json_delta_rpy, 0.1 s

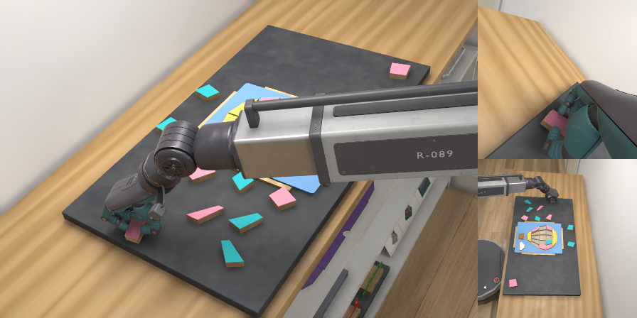R 705 166 31, -1 0 -100, 99 17 -1, 7, tips 17 28 104, 18 66 105, 6 35 83, -8 30 76, -17 32 67. Base. Camera 194 697 830, 35 -65 -68, -91 -40 -8

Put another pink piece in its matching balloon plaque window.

{"arm": {"position": {"x": 0.3, "y": 0.0, "z": 4.9}, "grip": 0.00, "middle": {"middle_x": 0.0, "middle_y": -0.7, "middle_z": -1.5}, "ring": {"ring_x": 0.0, "ring_y": -0.4, "ring_z": -1.4}, "little": {"little_x": 0.2, "little_y": -0.4, "little_z": -1.7}}}
